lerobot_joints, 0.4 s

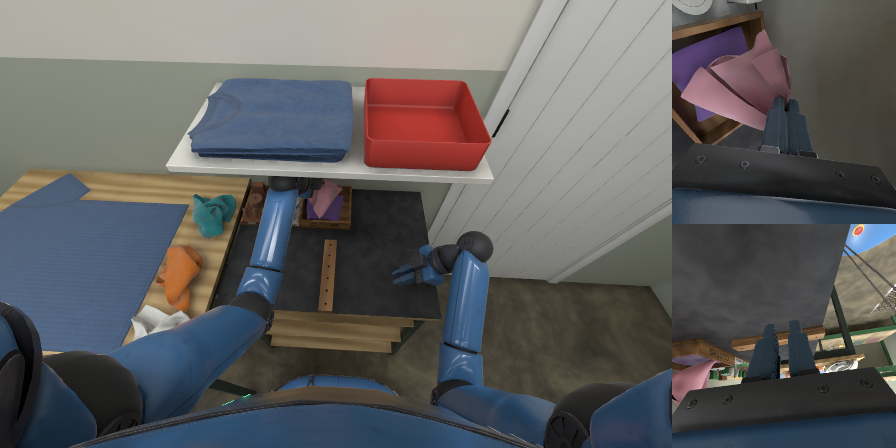R joints 12 2 110 41 -115 -85, 430 -157 89, 0 60 -80, -100 0 0, 15. L joints -7 24 87 10 -63 -102, 730 98 162, 72 -25 -65, 62 -21 76, 4. Torso joints 619. Head 3 54. Camera 103 4 794, 58 3 -81, 5 -100 0
{"right_j1.pos": 12.3, "right_j2.pos": 2.0, "right_j3.pos": 110.3, "right_j4.pos": 40.6, "right_j5.pos": -114.9, "right_j6.pos": -85.4, "right_grip.pos": 16, "left_j1.pos": -7.3, "left_j2.pos": 24.5, "left_j3.pos": 86.7, "left_j4.pos": 10.1, "left_j5.pos": -62.7, "left_j6.pos": -102.3, "left_grip.pos": 4, "t1.pos": 618.6, "pan.pos": 2.9, "tilt.pos": 54.4}

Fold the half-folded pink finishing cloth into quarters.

{"right_j1.pos": 12.3, "right_j2.pos": 2.0, "right_j3.pos": 110.3, "right_j4.pos": 40.6, "right_j5.pos": -114.9, "right_j6.pos": -85.4, "right_grip.pos": 16, "left_j1.pos": -6.8, "left_j2.pos": 25.8, "left_j3.pos": 84.8, "left_j4.pos": 11.0, "left_j5.pos": -62.5, "left_j6.pos": -104.1, "left_grip.pos": 0, "t1.pos": 618.6, "pan.pos": 3.1, "tilt.pos": 54.4}
